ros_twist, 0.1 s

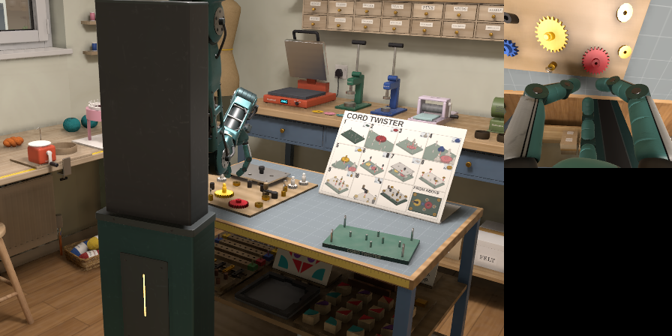R 438 65 120, 0 -1 -100, -63 -77 0, 26, tips 0 -21 152, 18 11 152, -18 11 152. Base. Camera -1121 -608 651, 89 35 -29, 37 -93 2

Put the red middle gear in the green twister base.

twist: {linear: {x: 0.000, y: 0.000, z: 0.000}, angular: {x: 0.00, y: 0.00, z: 0.00}}
gripper: {position: 0.026}
thumb: {thumb_x: 0.000, thumb_y: 0.000, thumb_z: 0.000}
index: {index_x: 0.000, index_y: 0.000, index_z: 0.000}
middle: {middle_x: 0.000, middle_y: 0.000, middle_z: 0.000}
cmd_vel: {linear: {x: 0.007, y: 0.000}, angular: {z: -0.12}}
